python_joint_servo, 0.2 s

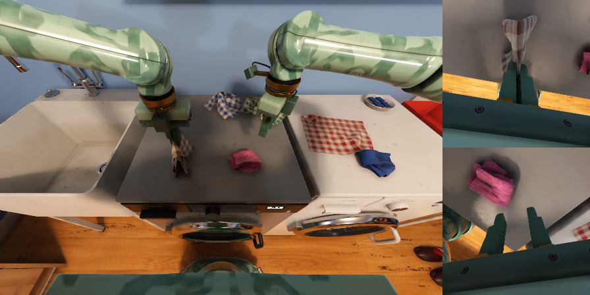R joints 109 34 -91 105 135 -112 51, 479 -129 996, 0 1 -100, 84 -55 0, 31. L joints 133 31 -121 113 135 -81 94, 444 129 982, 0 -1 -100, 0 -100 1, 3. Torso joints 269. Base. Head 0 52. Camera 170 0 1297, 62 0 -78, 0 -100 0
right.servo_j([1.905, 0.598, -1.582, 1.833, 2.349, -1.954, 0.883])
right.gripper.move(0.031)
left.servo_j([2.316, 0.536, -2.106, 1.978, 2.358, -1.413, 1.639])
left.gripper.move(0.003)
torso.move(0.269)
base.move(0.000, 0.000, 0.000)
head.move(0.001, 0.902)

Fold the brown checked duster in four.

left.servo_j([2.327, 0.531, -2.101, 1.974, 2.377, -1.422, 1.640])
left.gripper.move(0.001)
head.move(0.004, 0.902)
